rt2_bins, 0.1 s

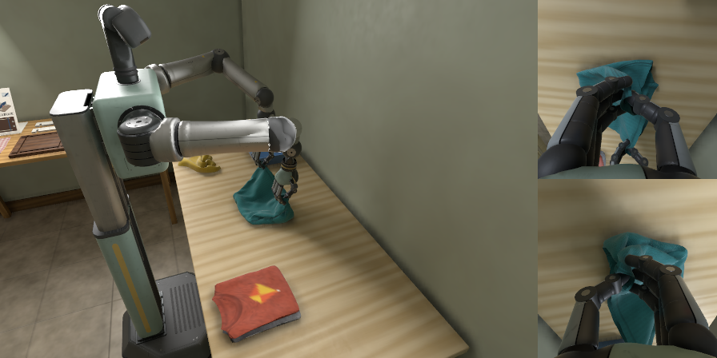R 534 -105 107, -10 0 -99, -99 0 10, 1, tips 0 -6 142, 23 6 144, 0 13 147, -23 5 144. L 518 112 152, -8 0 -100, 100 0 -8, 0, tips 0 6 143, 23 -3 144, 0 -12 147, -23 -3 144. Base. Camera 131 -1022 897, 28 77 -57, 94 -34 0

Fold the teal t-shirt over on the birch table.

0 128 128 128 128 128 128 255 128 128 128 128 128 128 128 128 128 128 128 128 128 128 128 128 128 128 254 128 128 128 128 128 128 128 128 128 128 128 128 128 128 128
